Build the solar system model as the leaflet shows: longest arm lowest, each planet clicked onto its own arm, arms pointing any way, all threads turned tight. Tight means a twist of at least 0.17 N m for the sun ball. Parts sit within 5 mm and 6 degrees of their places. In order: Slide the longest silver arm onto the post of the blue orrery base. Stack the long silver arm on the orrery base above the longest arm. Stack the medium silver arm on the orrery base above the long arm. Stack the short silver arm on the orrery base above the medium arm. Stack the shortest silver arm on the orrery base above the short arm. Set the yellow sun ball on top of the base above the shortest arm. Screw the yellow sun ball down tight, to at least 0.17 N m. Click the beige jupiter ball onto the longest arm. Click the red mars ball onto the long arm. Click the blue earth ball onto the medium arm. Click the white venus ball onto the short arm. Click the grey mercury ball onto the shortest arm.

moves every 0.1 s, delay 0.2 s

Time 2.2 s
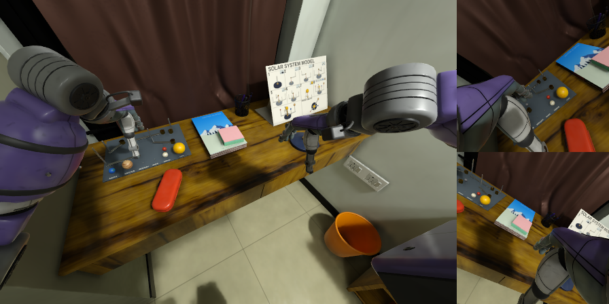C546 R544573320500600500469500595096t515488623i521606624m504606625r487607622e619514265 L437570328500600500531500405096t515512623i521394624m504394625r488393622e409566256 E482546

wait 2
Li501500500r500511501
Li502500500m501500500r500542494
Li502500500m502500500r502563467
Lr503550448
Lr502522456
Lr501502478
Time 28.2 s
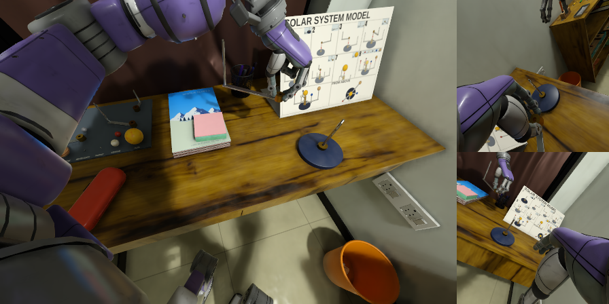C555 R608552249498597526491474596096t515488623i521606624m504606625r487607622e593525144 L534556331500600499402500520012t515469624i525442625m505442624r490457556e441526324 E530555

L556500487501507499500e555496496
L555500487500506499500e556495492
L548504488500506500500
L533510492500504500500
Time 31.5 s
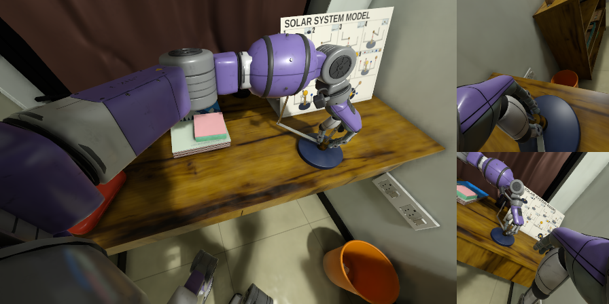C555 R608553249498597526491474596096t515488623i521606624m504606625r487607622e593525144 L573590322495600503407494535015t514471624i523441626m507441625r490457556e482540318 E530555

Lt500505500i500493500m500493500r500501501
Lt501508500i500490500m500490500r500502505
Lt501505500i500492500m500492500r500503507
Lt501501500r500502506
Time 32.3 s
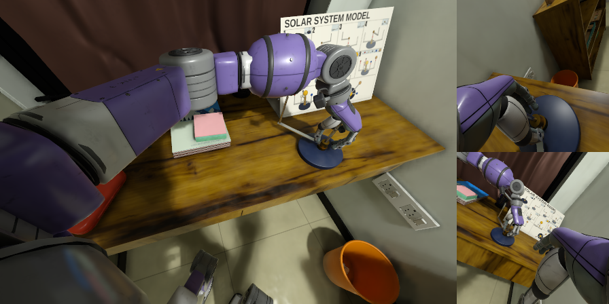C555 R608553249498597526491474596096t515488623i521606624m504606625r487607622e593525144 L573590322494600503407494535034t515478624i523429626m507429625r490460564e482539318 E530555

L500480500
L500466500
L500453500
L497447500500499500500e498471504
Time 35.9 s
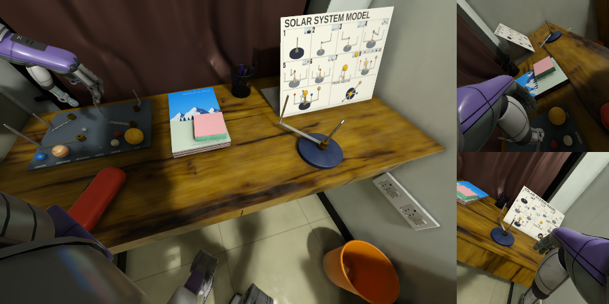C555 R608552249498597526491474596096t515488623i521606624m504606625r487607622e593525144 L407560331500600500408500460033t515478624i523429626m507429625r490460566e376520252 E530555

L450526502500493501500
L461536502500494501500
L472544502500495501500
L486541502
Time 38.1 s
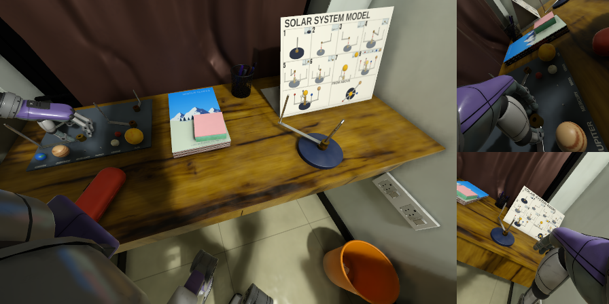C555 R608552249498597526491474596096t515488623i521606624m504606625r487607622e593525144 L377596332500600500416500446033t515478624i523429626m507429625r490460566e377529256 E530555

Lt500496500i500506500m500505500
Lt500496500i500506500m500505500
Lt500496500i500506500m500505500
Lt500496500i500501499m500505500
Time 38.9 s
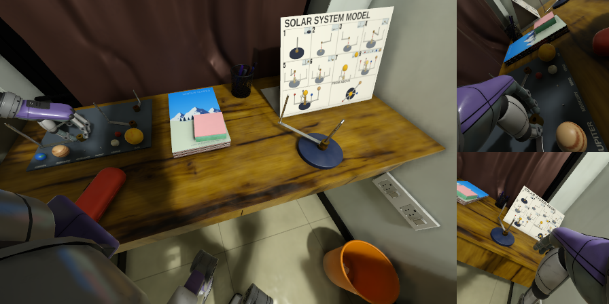C555 R608552249498597526491474596096t515488623i521606624m504606625r487607622e593525144 L377596333500600500416500446016t515471625i524439625m507440626r490460566e377529256 E530555

Lm499508496
Lt502480493i498512496m500509496r500500497
Lt503479493r500500497
hold
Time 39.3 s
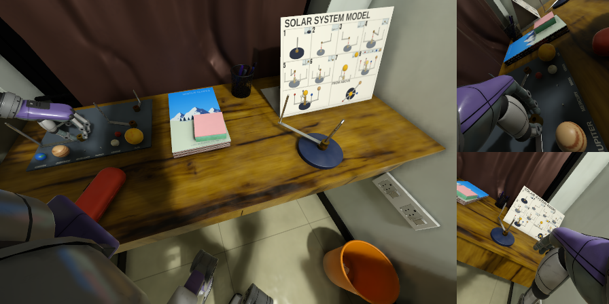C555 R608552249498597526491474596096t515488623i521606624m504606625r487607622e593525144 L377596332500600500416500446013t515469624i524441626m506440625r490460563e377529256 E530555

Lt503478492i497512495m499510496r500499497
hold
L500494500t504477491i497513495r500499497
L500482500t504476491i497513495
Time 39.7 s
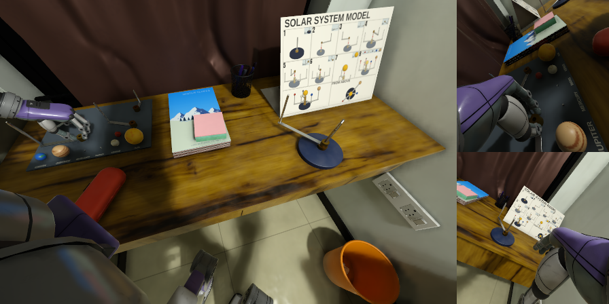C555 R608552249498597526491474596096t515488623i521606624m504606625r487607622e593525144 L377596332500600500416500446013t514469624i525442626m506440625r490459560e377529256 E530555

L504468500500501500500m500510495r500499498
L510455499500504500500t504475491i496514495m500511495e499491493
L518449499500506500500t504473489i496515494m500512494r500499499
L528452498499507499500t504472489i496516494
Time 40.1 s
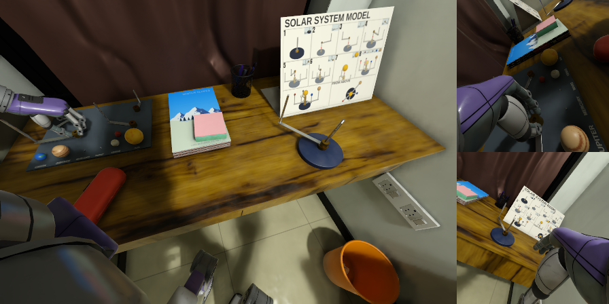C555 R608552249498597526491474596096t515488623i521606624m504606625r487607622e593525144 L378590332500600500415500447012t515469624i525442625m506441625r490458557e376527254 E530555

L539458498499509500500r500499500
L547465498500510500500
L551473497500511500500
L553479497500511499500
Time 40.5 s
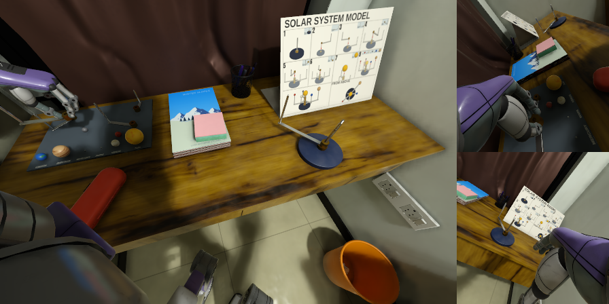C555 R608553249498597526491474596096t515488623i521606624m504606625r487607622e593525144 L389570332500600500410500456013t515469624i523442626m507441625r490457556e376523252 E530555

L555483497499511499500
L557486497499511499500e502500516
L558489497500512500500e503503521
L558492497500512500500
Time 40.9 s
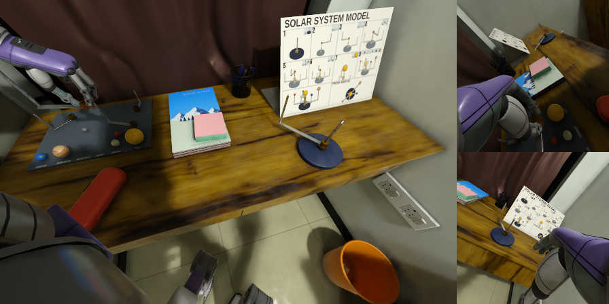C555 R608553249498597526491474596096t515488623i521606624m504606625r487607622e593525144 L410560331500600500405500470013t515469624i523442626m507441625r490457556e376520255 E530555

L557494497500512499500
L557496496500511499500
L558497497500511499500
L559498497500512499500
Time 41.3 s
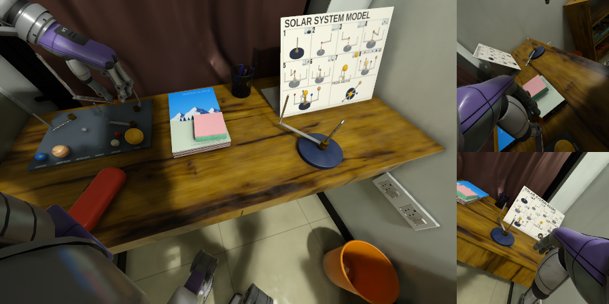C555 R608552249498597526491474596096t515488623i521606624m504606625r487607622e593525144 L435557329499600500401499487013t515469624i523442626m507441625r490457556e378521266 E530555

L558499497500512500500
L558500496500512500500
L558500497500511499500
L559500497500511499500
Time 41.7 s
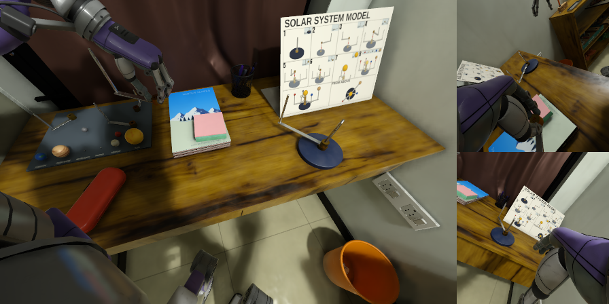C555 R608552249498597526491474596096t515488623i521606624m504606625r487607622e593525144 L459556328500600500400500504013t515469624i523442626m507441625r490457556e384521282 E530555

L559500497500512500500
L558500496500512500500e543502543
L558499496501511499500
L558499497501511499500
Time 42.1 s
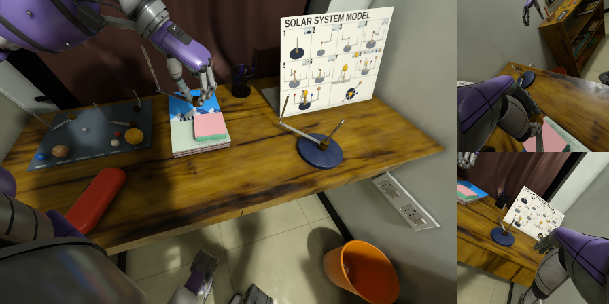C555 R608552249498597526491474596096t515488623i521606624m504606625r487607622e593525144 L484556327500600499402500521013t515469624i523442626m507441625r490457556e398524301 E530555

L558500497500512500500
L559500497500512500500
L559500496501511499500i497517493m499511495e557498522
L559500496501511499500e559497517
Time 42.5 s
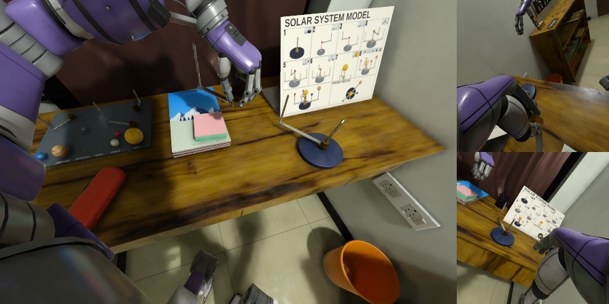C555 R608552249498597526491474596096t515488623i521606624m504606625r487607622e593525144 L508555326500600499407500537013t515469624i523442626m507441625r490457556e419524316 E530555

L557499496500512500500e561497512
L558500496500512500500e563497507
L559500497501512499500
L559500497501511499500
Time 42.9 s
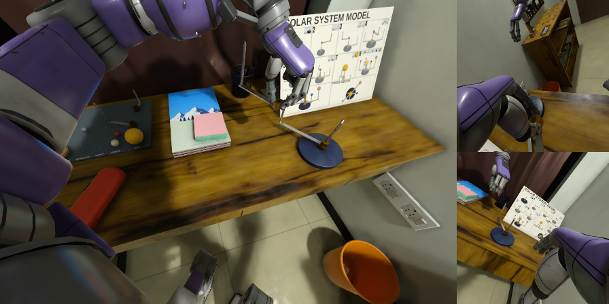C555 R608552249498597526491474596096t515488623i521606624m504606625r487607622e593525144 L532555324499600499415500552013t515469624i523442626m507441625r490457556e444524324 E530555

L558500497501511500500
L557500497501511500500
L550504497501510499500
L537510497500508499500
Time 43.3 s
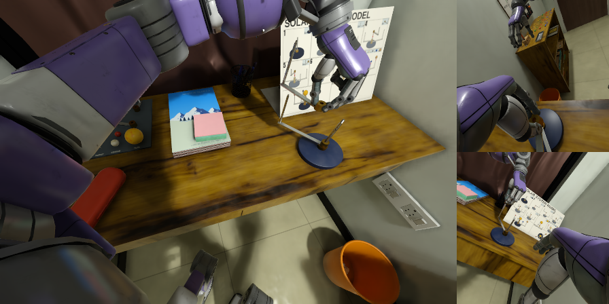C555 R608552249498597526491474596096t515488623i521606624m504606625r487607622e593525144 L557556323499600499424500566013t515469624i523442626m507441625r490457556e472523323 E530555

L521511499
L508507500
L501501501501500500500
hold
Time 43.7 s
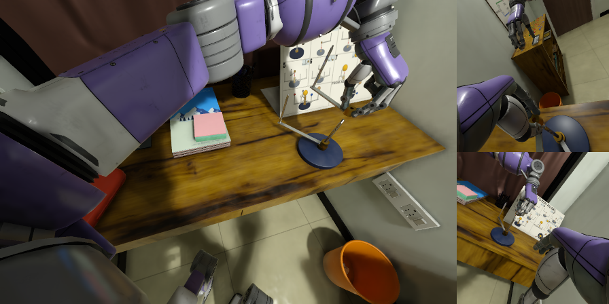C555 R608552249498597526491474596096t515488623i521606624m504606625r487607622e593525144 L573559322500600499432501574013t515469624i523442626m507441625r490457556e493523315 E530555

hold
hold
L499506501499500500500
L499512501498500500500
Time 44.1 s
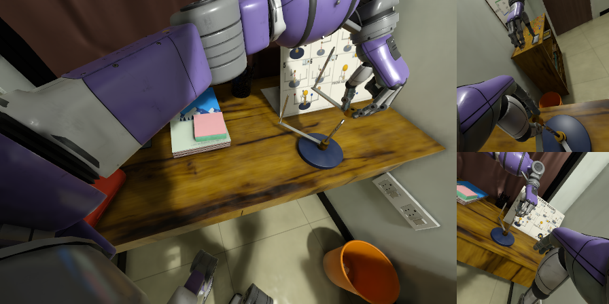C555 R608552249498597526491474596096t515488623i521606624m504606625r487607622e593525144 L573559322500600500433500574013t515469624i523442626m507441625r490457556e493523314 E530555

L499514501498500500500
L499512500e499502502
L500513500e499503501
L500515500
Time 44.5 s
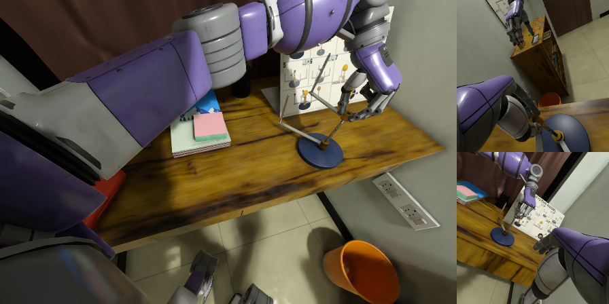C555 R608552249498597526491474596096t515488623i521606624m504606625r487607622e593525144 L573563322500600497433502574013t515469624i523442626m507441625r490457556e493525314 E530555

L500523500
L500529500
L500534500
L500533501
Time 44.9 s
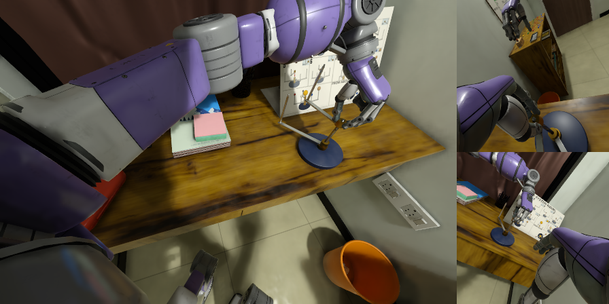C555 R608552249498597526491474596096t515488623i521606624m504606625r487607622e593525144 L573570322500600497433502574013t515469624i523441626m507441625r490457556e493528315 E530555

L500527501
L500520501
L500511501
hold
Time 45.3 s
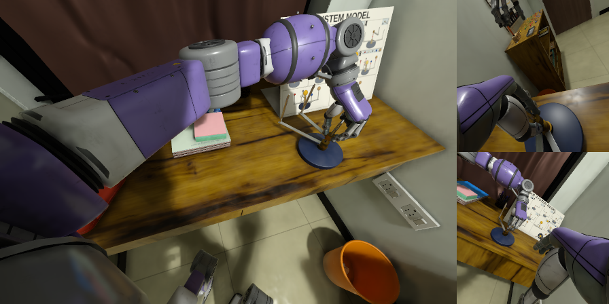C555 R608552249498597526491474596096t515488623i521606624m504606625r487607622e593525144 L573583322500600497433502574013t515469624i523441626m507441625r490457556e493535314 E530555

hold
L500501501t503479493i499514495m499508497
Lt501493498i500505498m500503499
Lt500501500i499499500m500499500
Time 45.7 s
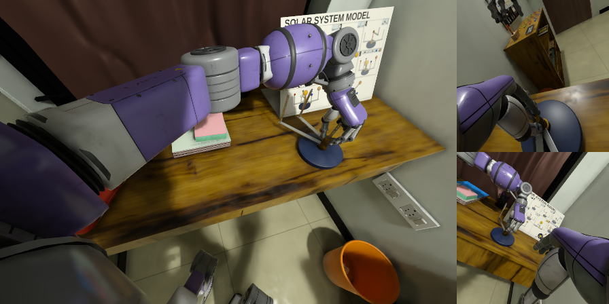C555 R608552249498597526491474596096t515488623i521606624m504606625r487607622e593525144 L573586322500600497433502574013t515469624i523441626m507441625r490457556e493537314 E530555

L500500500t500501500i499498500m500499500
Lt500502500i499498500m500498500
Lt500502500i499498500m500498500
Lt500505500i499494500m500494500r500501501
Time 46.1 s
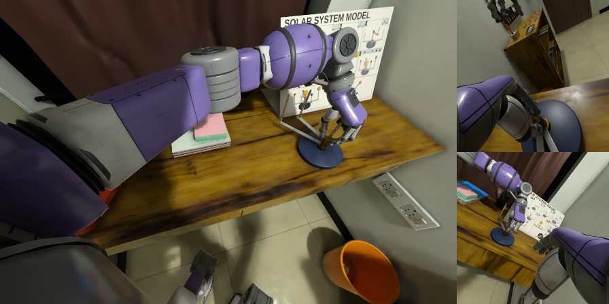C555 R608552249498597526491474596096t515488623i521606624m504606625r487607622e593525144 L573586322500600497433502574017t515471624i523439626m506439625r490457556e493537314 E530555

Lt500507500i500488499m500491500r500501505
Lt500505500i501492499r500503507
Lt500502500r500502507
L500500500r500501505
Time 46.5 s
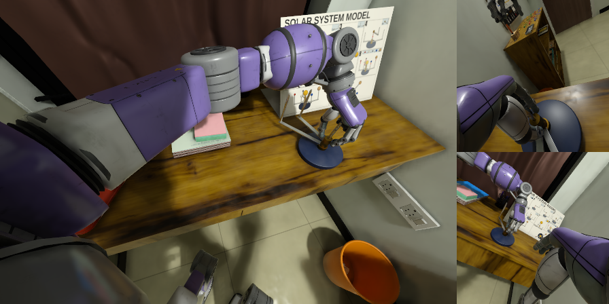C555 R608552249498597526491474596096t515488623i521606624m504606625r487607622e593525144 L573586322500600497433502574028t515476624i522433626m506433625r490458558e493537314 E530555

hold
hold
Lr500500501
L500498500
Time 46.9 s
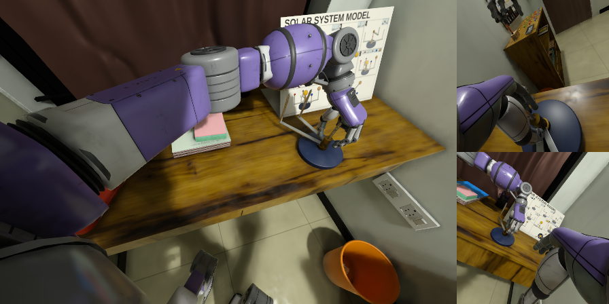C555 R608552249498597526491474596096t515488623i521606624m504606625r487607622e593525144 L573586322500600497433502574034t515478624i523429625m506429625r490460565e493537314 E530555

L500491500
L500481500
L500467500e499479504
L499456500
L492450501500498500500
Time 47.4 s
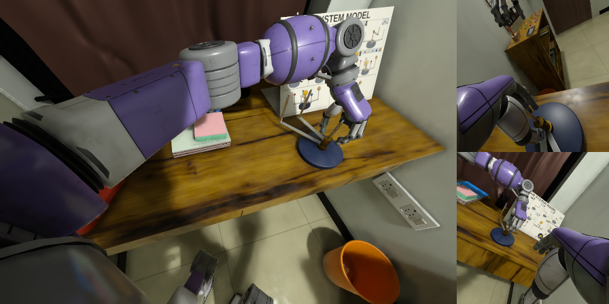C555 R608552249498597526491474596096t515488623i521606624m504606625r487607622e593525144 L573580322500600497433502574034t515478624i523429625m506429625r490460566e493535314 E530555

L482454503500495500500
L465467507500492500500
L452484509499490500500
L444495510499489500500e432503518
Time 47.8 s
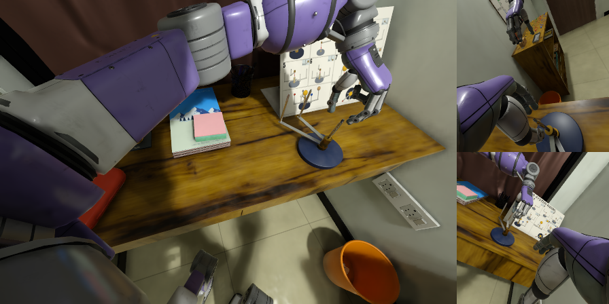C555 R608552249498597526491474596096t515488623i521606624m504606625r487607622e593525144 L568561323500600498429501571034t515478624i523429625m506429625r490460566e487525318 E530555

L443499509500488500500e432502512
L444500509500488500500e436500506
L445501509499488501500
L444501510499488501500
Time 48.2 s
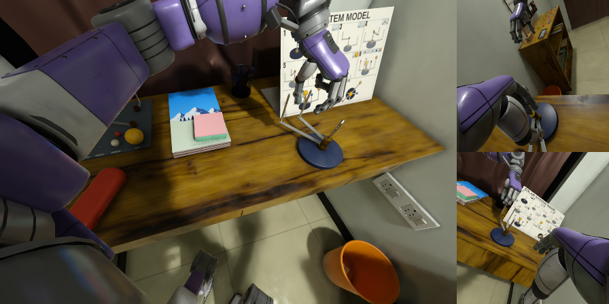C555 R608552249498597526491474596096t515488623i521606624m504606625r487607622e593525144 L545559327501600499419502558034t515478624i523429625m506429625r490460566e461526325 E530555

L444500510500489500500
L444500510500489500500
L444500510500488501500e445497482
L444500510500488501500e447495478
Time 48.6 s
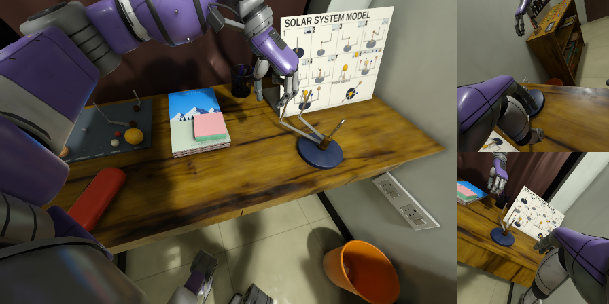C555 R608552249498597526491474596096t515488623i521606624m504606625r487607622e593525144 L522559331501600499410502544034t515478624i523429625m506429625r490460566e436527323 E530555

L444500509500488500500
L445500509500489500500
L445500510499489501500
L444500510499488501500
